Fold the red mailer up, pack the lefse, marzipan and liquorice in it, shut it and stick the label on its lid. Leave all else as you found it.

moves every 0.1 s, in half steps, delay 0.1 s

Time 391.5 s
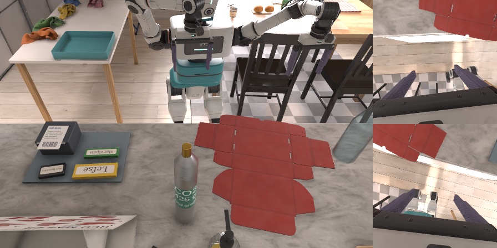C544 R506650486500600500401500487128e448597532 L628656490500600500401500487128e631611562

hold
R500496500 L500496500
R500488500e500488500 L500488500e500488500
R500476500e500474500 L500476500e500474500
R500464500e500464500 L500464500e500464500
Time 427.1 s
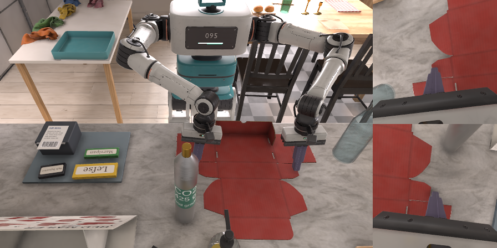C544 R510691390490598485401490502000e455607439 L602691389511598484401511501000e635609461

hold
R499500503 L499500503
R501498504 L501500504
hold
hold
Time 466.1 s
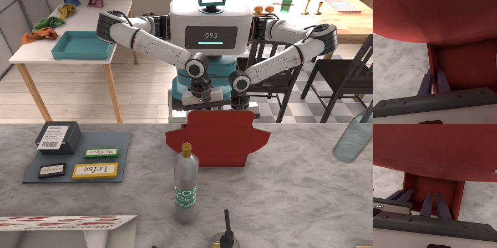C544 R523669407520597486402520497015e442590447 L555689412515595474401515498016e611597450

R574500484510498476500e525530483
R575502490509498477497e529532483
R575506493506498484500e540524485
R573516497504500492497
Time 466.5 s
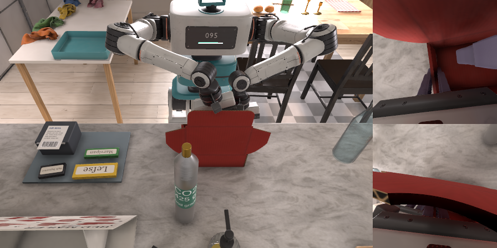C544 R539669404537593494407537497007e448597443 L555689412515595474401515498016e611597450

R565530500
R548538499499500498500
R523534499
R504530499
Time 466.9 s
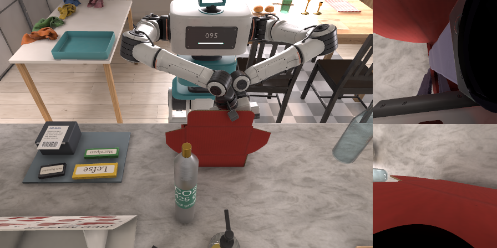C544 R553674404540592496408540498000e459601440 L555689412515595474401515498016e611597450

R496530498 L503516501
R496538498 L503520501
R493544497 L503522501
R493546497 L503522501502500496508
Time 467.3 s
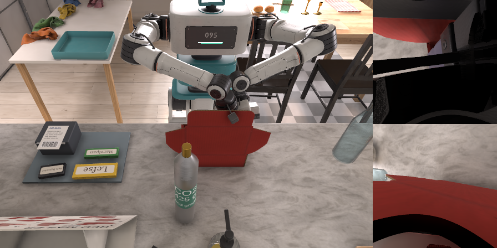C544 R554676404542591495409542498000e459603440 L555689412515595474401515498017e611597450

R493548497 L503524501
R493550497 L503526501
hold
hold
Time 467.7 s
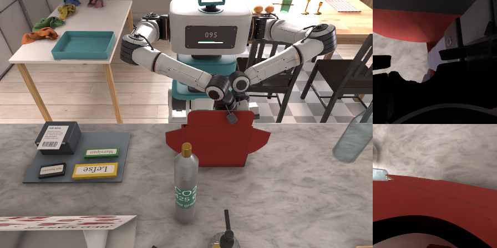C544 R554676404544590495410543497000e458604439 L555690412515595473401515498017e611597449

L503522501502500496508
hold
hold
hold
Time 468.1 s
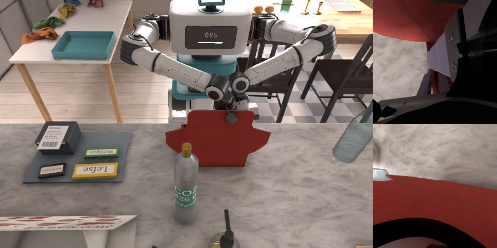C544 R554676404544590496410544498000e458604439 L555691412516595473401516498018e611598449

R493524497 L504512499503498498490
R489498498 L504506499503498498518
R469474497
R452454501 L506500501501500497500
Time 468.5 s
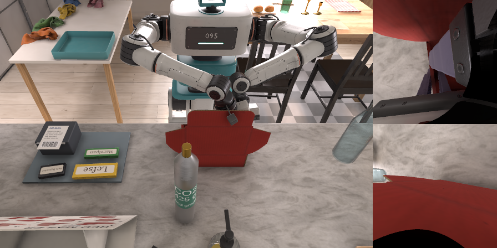C544 R552676404541591496409541498000e458604440 L555691412515595474401515497018e611598449

R447462519 L499480506499500503500
R445480537e440472519 L496456512499500510500
R421488544501502502500e418474529 L497438517500500514500
R393490541502506503500e397482540 L496430519500500514500
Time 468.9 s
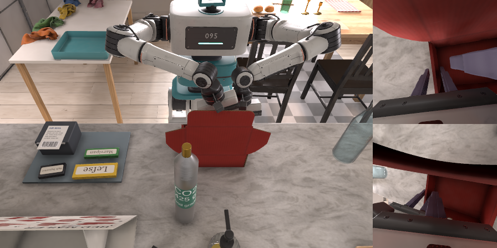C544 R540669409540591495409540498000e447598443 L555685414511596474401511497036e615596451

R374494524506522506500e399486547 L495436518
R367498507511542509540e412482552 L501446512501498502509
R366502498515550512540e425484553 L517452500505488504500
R365502497515552512540 L537454490508474509500
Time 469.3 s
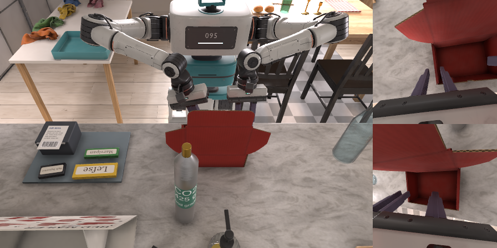C544 R512667414535593491409536520000e425593453 L555671417506597474400505496036e621590457

R367502496513554513540 L544454487514452514500
R365502497513554513540 L544454487521434520500
R365502497515552512540e451500552 L542452484523426523500e526496521
R366502491513552513540 L541452479521424524500e522496519
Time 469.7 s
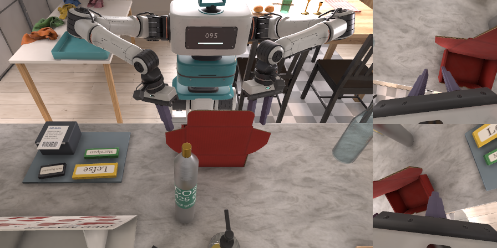C544 R483667413524597489422525557000e410593465 L565660414501599488410495457045e627589462

R368500480513552513540 L536456471521424524500e514502510
R372502463513552513540 L528460459523426523500e503504501
R378502445514554514531 L519468449523426523500
R383502430514554514500 L507476442522426522500
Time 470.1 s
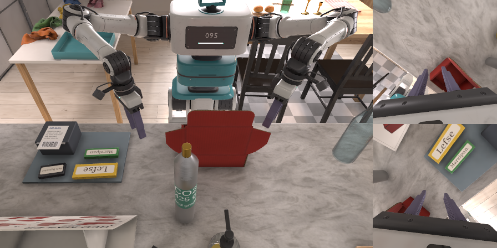C544 R455667407512599492449513585069e403594473 L572650407484599501449493414045e630589464

R388502423513552513500 L501482441519432521500
R393502423511550512500 L498486446515442519500
R404516429507536510500e537524448 L496490459509462510500
R420532438504520507500 L498492472503484505500
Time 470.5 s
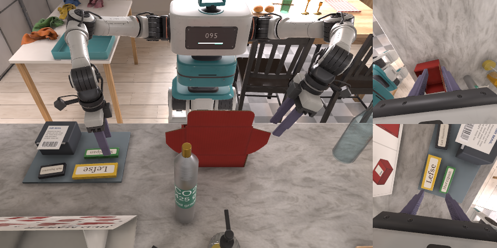C544 R432668391502600500483501599071e409595465 L572646395468595504496503400045e627591460

R446544459 L500496486
R474544476
R492528488497500502500 L500500500
hold
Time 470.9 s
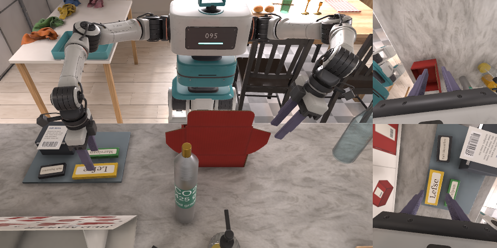C544 R422676384501600501489499599071e415602458 L572646392467594503499503400045e624592458

hold
L500500500500498500500
hold
hold
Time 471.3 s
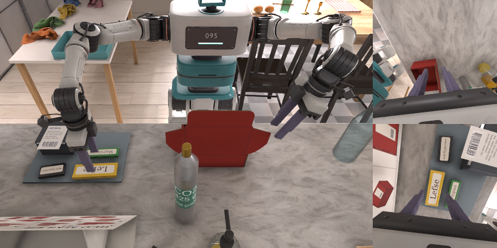C544 R422677384500600501489499599071e415602458 L572646392467594503500503400045e624592458

hold
Le502510496
Le504522492
Le503526491
Le503530491
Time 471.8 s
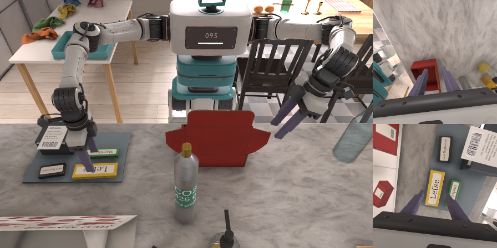C544 R422677384500600500489500599071e415602458 L572645392467594503500503400045e625594458

Le502534489
Le501536487
hold
hold
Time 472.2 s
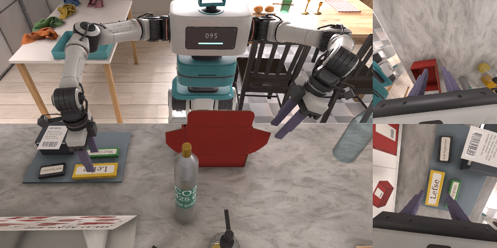C544 R422677384500600500489500599071e415602458 L572645392467594503500503400045e626601456

L500500500
hold
hold
R498516501500502500500
R497534502500504500500
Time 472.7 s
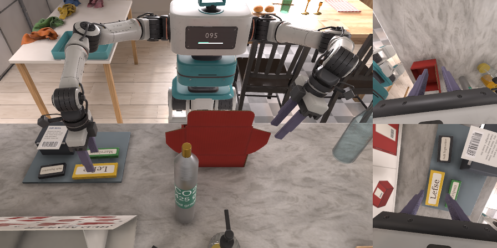C544 R422677384500600500489500599071e415602458 L572646392467594503500503400045e626602456

R497554502500504500500
R497566502500504500500
R498556501
R500536500500500500497
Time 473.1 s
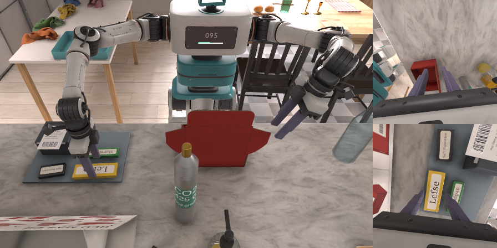C544 R421688384500600501492499600071e414606457 L572646392467594503500503400045e626602456

R500516500500500500496
hold
R500500500500500500497
hold
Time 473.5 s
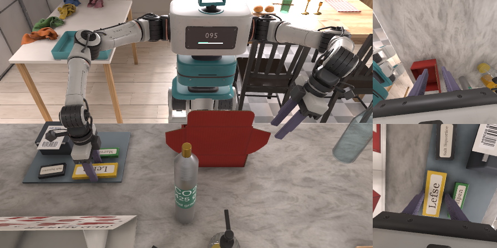C544 R421692384500600501492499600067e414609457 L572646392467594503500503400045e626602456

R500500500500500500497
hold
R500500500500500500497
hold
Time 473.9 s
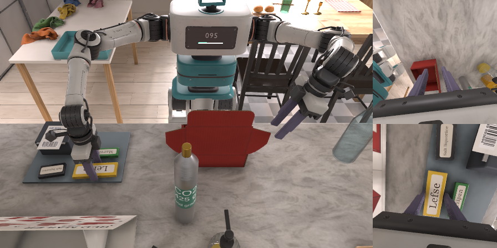C544 R421692384500600501492499600061e414609457 L572646392467594503500503400045e626602456

R500500500500500500497
hold
R500500500500500500497
hold
hold
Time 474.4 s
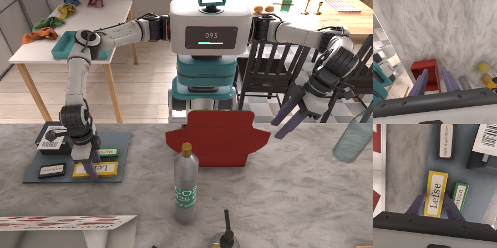C544 R421692384500600501492499600055e414609457 L572646392467594503500503400045e626602456

R500496500
R502472499
R503438498
R509402499
R519384507
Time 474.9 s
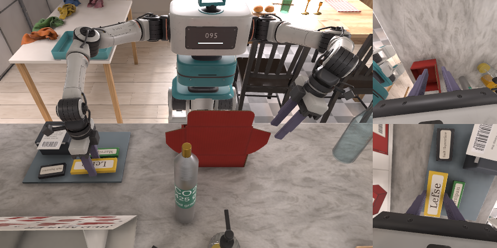C544 R422683384500600501492499600055e414606457 L572646392467594503500503400045e626602456

R553410532e492446527
R585450561500502500500
R603480578
R608494582502504499500
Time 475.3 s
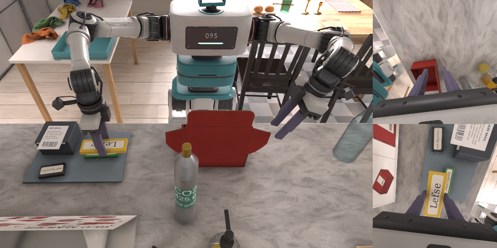C544 R435667393500600500493500600055e412596463 L572646392467594503500503400045e626602456

R611500579502504499500
R615502574e508480502
R623502557502502499500e533474480
R630502535502504499500e556470462
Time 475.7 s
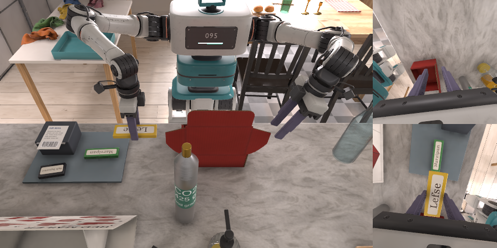C544 R460666409499600500495500600055e410591466 L572645392467594503500503400045e626602456

R637502517
R638500504502502499500
R637500499501502497500
R637500499501502497500e604490454
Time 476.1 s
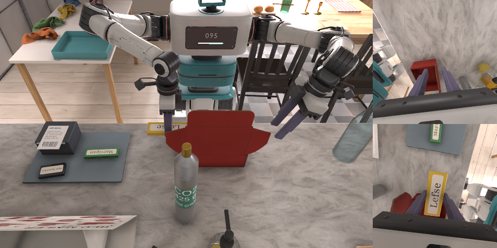C544 R489666412499600500497500600055e426586456 L572646392467594503500503400045e626602456

R638502501e610494460
R634506499e610504467
R613538499e592522472
R584572499e574538474
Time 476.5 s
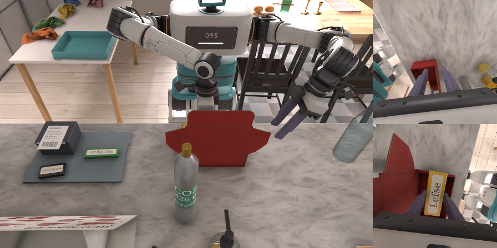C544 R518668413499600501498499600055e451585447 L572646392467594503500503400045e626602456

R542596498e543546478
R512602497
R499586498
R497562499
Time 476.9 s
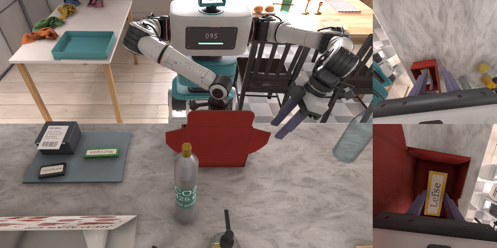C544 R527688413500600501498499600055e462594442 L572646392467594503500503400045e626602456

R497532499
R500510500500500500496 L500500500
R500508500500500500508
hold
hold
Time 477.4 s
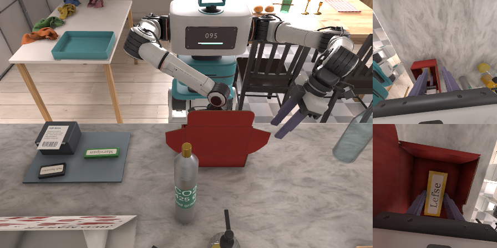C544 R527693412500600501498499600055e463598441 L572645392467594503500503400045e626602456

hold
hold
hold
R500500500
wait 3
R500500500500500500517
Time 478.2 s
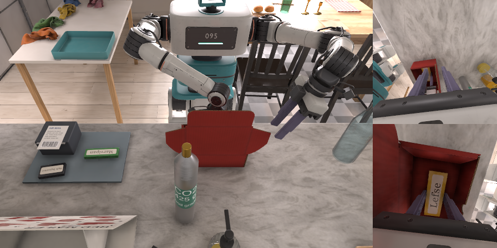C544 R527693412500600500498500600055e463598441 L572645392467594503500503400045e626602455

hold
hold
hold
hold
hold
